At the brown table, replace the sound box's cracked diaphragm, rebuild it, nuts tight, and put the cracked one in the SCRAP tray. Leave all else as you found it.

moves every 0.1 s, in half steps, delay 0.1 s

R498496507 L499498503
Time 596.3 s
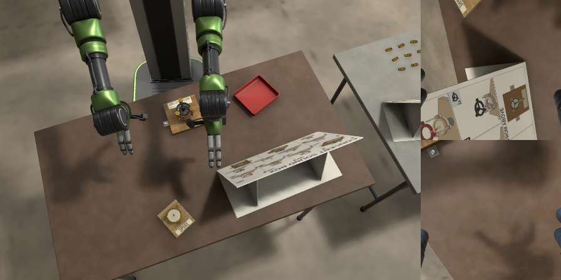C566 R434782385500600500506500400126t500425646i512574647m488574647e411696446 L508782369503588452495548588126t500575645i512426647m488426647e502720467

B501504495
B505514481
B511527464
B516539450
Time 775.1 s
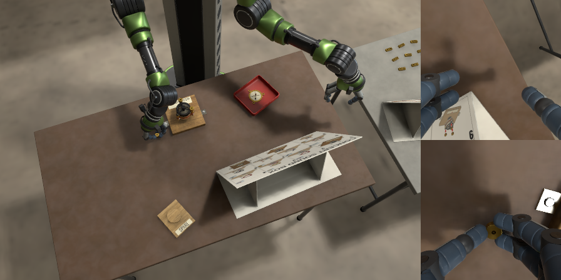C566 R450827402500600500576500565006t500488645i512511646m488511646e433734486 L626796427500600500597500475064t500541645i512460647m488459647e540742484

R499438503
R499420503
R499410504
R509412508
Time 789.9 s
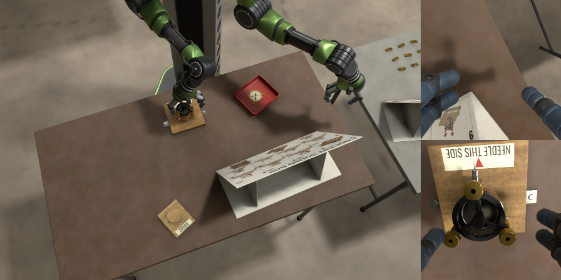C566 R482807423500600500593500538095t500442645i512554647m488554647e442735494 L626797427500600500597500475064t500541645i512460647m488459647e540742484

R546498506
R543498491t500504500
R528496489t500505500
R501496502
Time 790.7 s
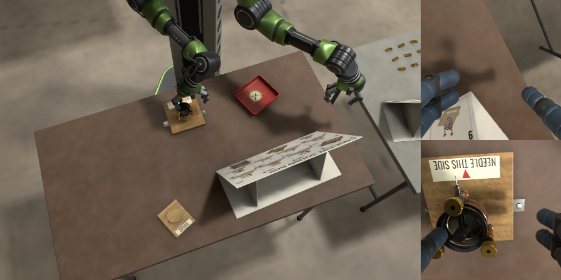C566 R483808428500600500593500538092t500446645i512554647m488554647e442736497 L626797427500600500597500475064t500541645i512460647m488459647e540742484

R487498445t500499500
R500500454
R505498490
R508498527
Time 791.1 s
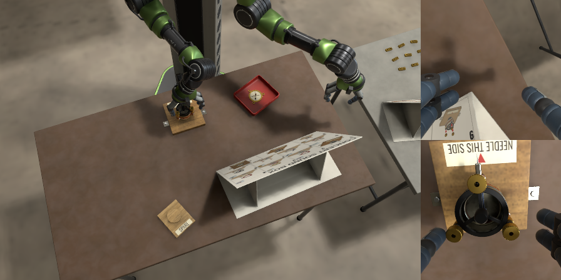C566 R481808421500600500593500538093t500444645i512554647m488554647e443734493 L626797427500600500597500475064t500541645i512460647m488459647e540742484

R516498545
R530498535
R545498509t500505501
R543498491t500506501
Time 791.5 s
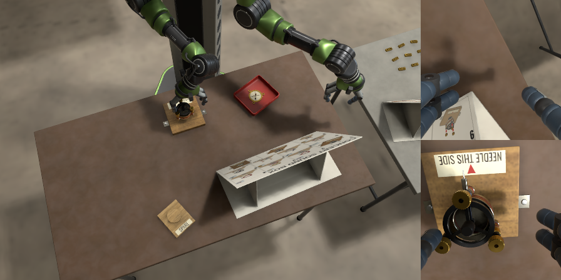C566 R484808426500600500593500537097t500440645i512554647m488554647e443735496 L625796427500600500597500475064t500541645i512460647m488459647e540742484

R531498490t500507501
R503496501
R467500529t500501500
R448500529t500498500
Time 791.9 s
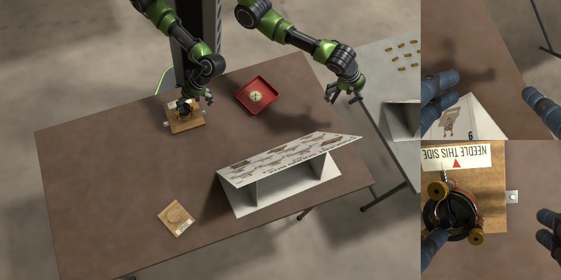C566 R488807426500600500593500537091t500447646i512554647m488554647e447733493 L626797427500600500597500475064t500541645i512460647m488459647e540742484

R449498506
R468496472
R489498447
R502500453
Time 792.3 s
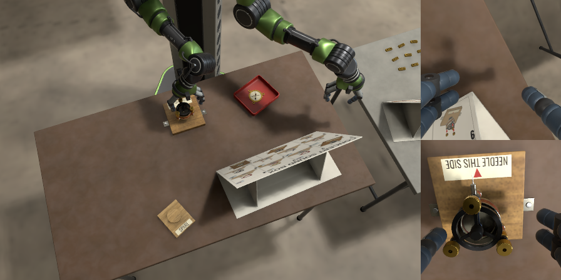C566 R480807424500600500593500538092t500445646i512554647m488554647e442735495 L625796427500600500597500475064t500541645i512460647m488459647e540742484

R505500490
R508500527
R516498545
R530496535
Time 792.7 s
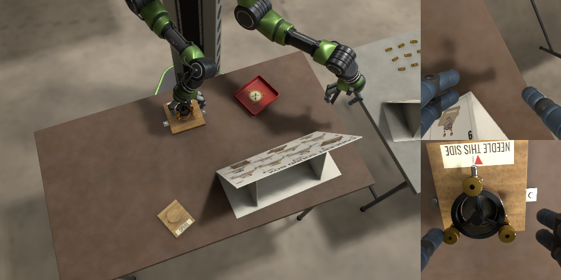C566 R482808423500600500593500538096t500441645i512554647m488554647e443735494 L626797426500600500597500475064t500541645i512460647m488459647e540742484

R545496509t500505501
R543498491t500506501
R531498490t500507501
R503498501t500505500
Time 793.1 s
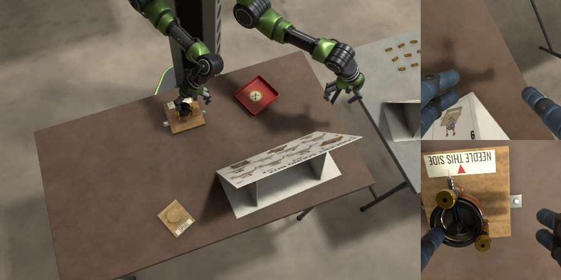C566 R489807425500600500593500537092t500445646i512554647m488554647e447733493 L625796427500600500597500475064t500541645i512460647m488459647e540742484

R467500529t500501500
R448500529t500498500
R449498506t500498500
R468496472
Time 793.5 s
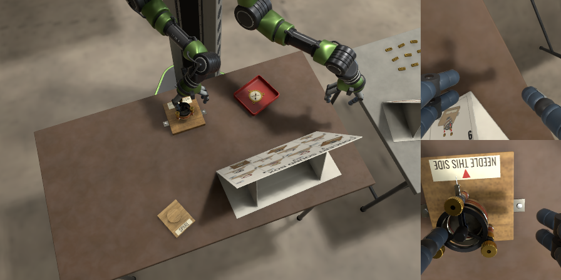C566 R483808428500600500593500538092t500446646i512554647m488554647e442736497 L626797426500600500597500475064t500541645i512460647m488459647e540742484

R489498447
R502500453
R505498490
R508498525
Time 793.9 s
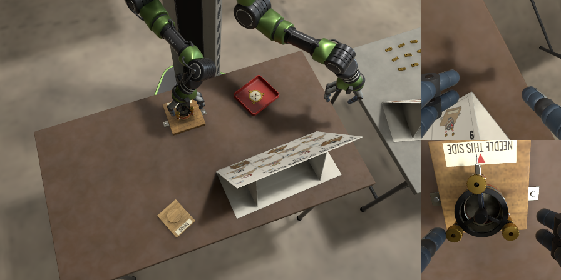C566 R481808421500600500593500538093t500444646i512554647m488554647e443734492 L626797427500600500597500475064t500541645i512460647m488459647e540742484

R516498545
R529498537
R543498516t500505501
R542498499t500507501
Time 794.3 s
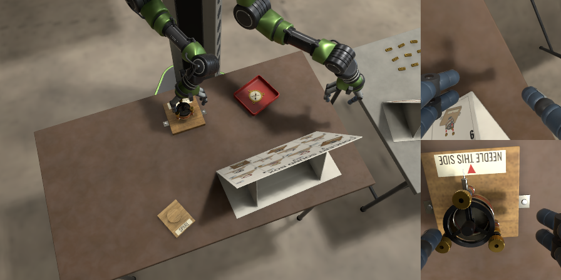C566 R484808426500600500593500537098t500440645i512554647m488554647e443735496 L625796427500600500597500475064t500541645i512460647m488459647e540742484

R528498495t500507501
R500498506
R470498524t500502500
R453498523
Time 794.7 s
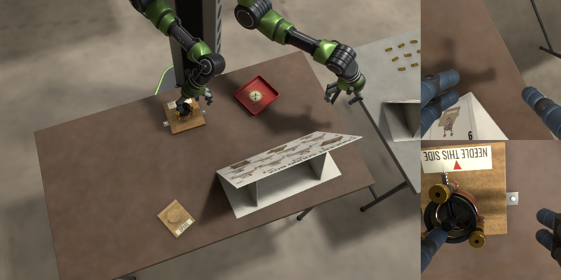C566 R488807426500600500593500537092t500446646i512554647m488554647e446734494 L626797427500600500597500475064t500541645i512460647m488459647e540742484

R453500502
R468498470t500499500
R487500445t500498500
R500498454
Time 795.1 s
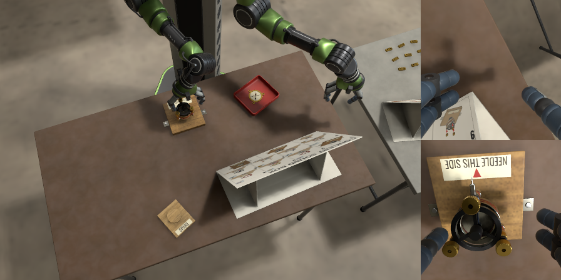C566 R481807425500600500593500538091t500446646i512554647m488554647e441736497 L625796427500600500597500475064t500541645i512460647m488459647e540742484

R505498490
R510498526
R516498545
R529498537
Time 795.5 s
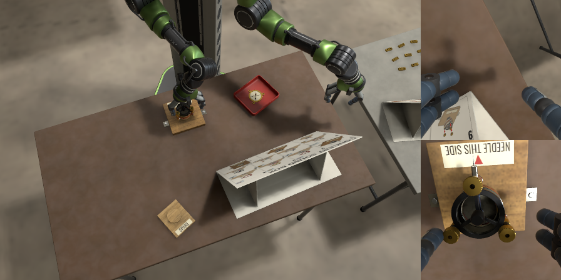C566 R482808423500600500593500538096t500441645i512554647m488554647e443735494 L626797426500600500597500475064t500541645i512460647m488459647e540742484

R537498518
R537498499t500507501
hold
Rt500505500
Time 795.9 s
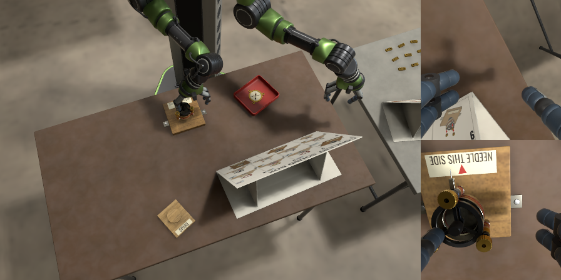C566 R487808426500600500593500537095t500443645i512554647m488554647e445734494 L625796427500600500597500475064t500541645i512460647m488459647e540742484

Rt500505500
Rt500500499
Rt500498500
R497498505
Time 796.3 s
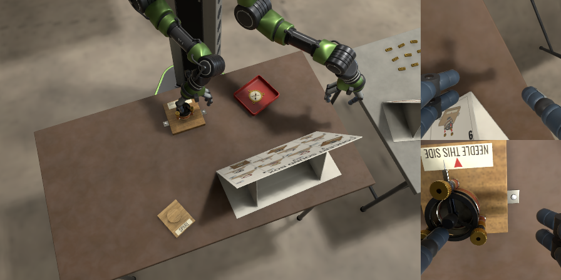C566 R488807425500600500593500537091t500446645i512554647m488554647e446733493 L626797427500600500597500475064t500541645i512460647m488459647e540742484

hold
R499500504t500499500
hold
R497498503
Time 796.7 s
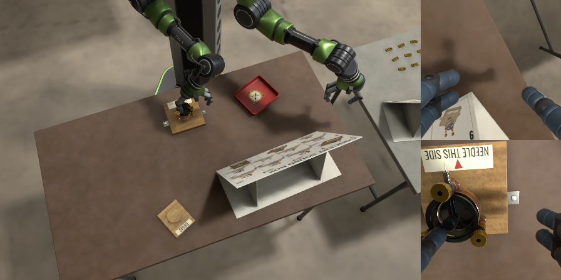C566 R488807425500600500593500538092t500445645i512554647m488554647e446733493 L626797427500600500597500475064t500541645i512460647m488459647e540742484

R497498503
hold
hold
R500498506
R497498509
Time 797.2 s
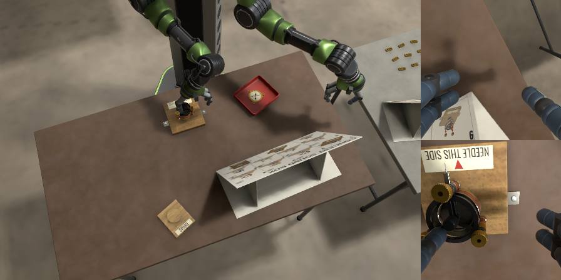C566 R488807426500600500593500538092t500445645i512554647m488554647e446734494 L625797427500600500597500475064t500541645i512460647m488459647e540742484

R481498521
R462500527
R455500510
R459498484
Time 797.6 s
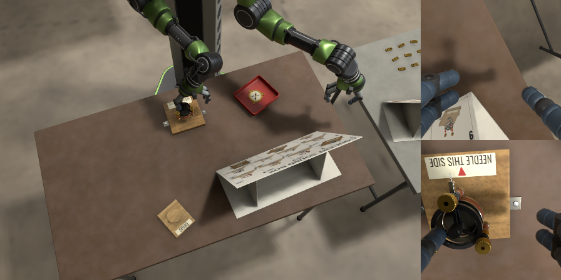C566 R485807428500600500593500538093t500445645i512554647m488554647e443736497 L626797427500600500597500475064t500541645i512460647m488459647e540742484

R478498457
R494498447
R504500472
R505498509
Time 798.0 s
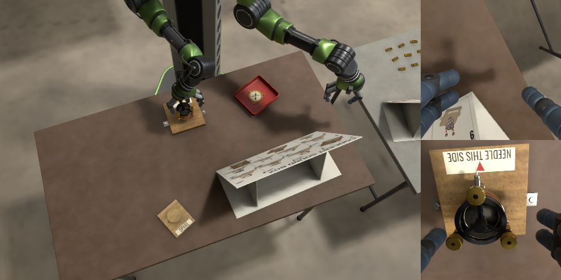C566 R481807421500600500593500538093t500445645i512554647m488554647e443734493 L625797427500600500597500475064t500541645i512460647m488459647e540742484

R514498538
R522498543
R534498527t500503501
R537498505t500505501
